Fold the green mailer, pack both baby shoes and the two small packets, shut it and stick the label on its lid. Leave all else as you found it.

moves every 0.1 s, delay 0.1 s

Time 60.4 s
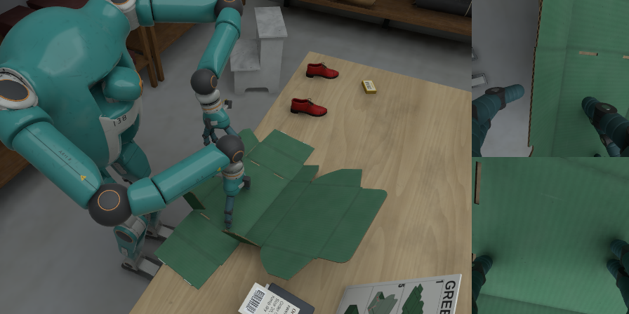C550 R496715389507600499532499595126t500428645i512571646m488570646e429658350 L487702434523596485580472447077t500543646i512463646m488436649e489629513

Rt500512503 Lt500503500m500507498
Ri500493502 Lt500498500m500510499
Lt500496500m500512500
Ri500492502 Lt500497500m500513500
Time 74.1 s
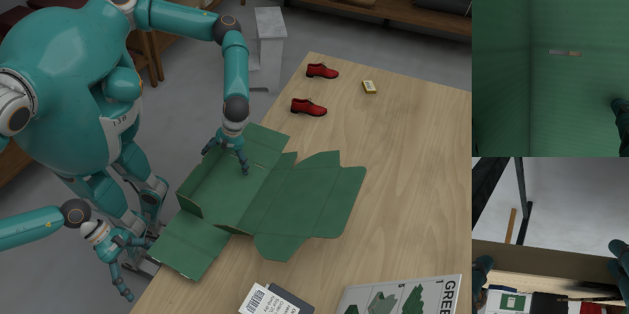C550 R435717339561574470530514594124t500429645i512570647m488570646e334659325 L486712430484598508587518454126t500576645i512428647m488426647e488639497

R508465500507496507500 Lt500499501i500501501
R511465503511496510500 Lt500498501
R512467508513498512500 Li500502501
R513470512513500512500 Lt500495502
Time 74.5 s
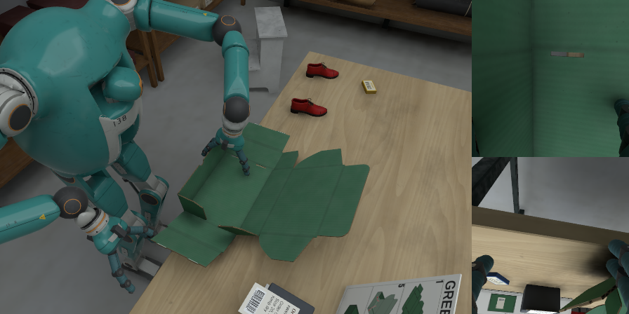C550 R438703342551585483523506597124t500429645i512570647m488570647e344640317 L487713429484598508587518455126t500579644i512426647m488427647e488639497

R515475514512497510500 Lt500494502m500502500
R518480513511493508500 Lt500493503i500502500
R520486511510489505500m500501500 Lt500492503m500501500
R522490510509486501500 Lt500491504
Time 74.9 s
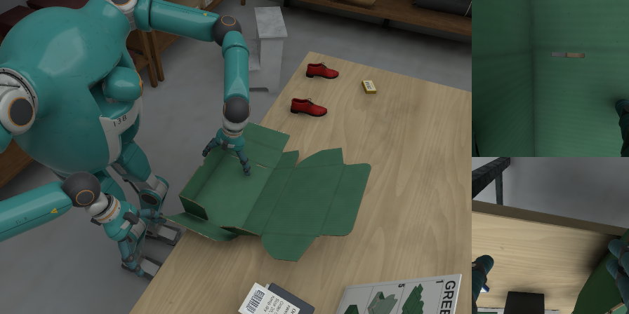C550 R444694348540592501513494599124t500429645i512570647m488569647e355637314 L487713429485599508587517455126t500579644i512427647m488428647e488639497

R523493509508485496500 Lt500490504m500499500
R524496508508485494500 Lt500490504i500501501
R526498506508487492500 Lt500489505
R527500505509488490500 Lt500488505i500501501
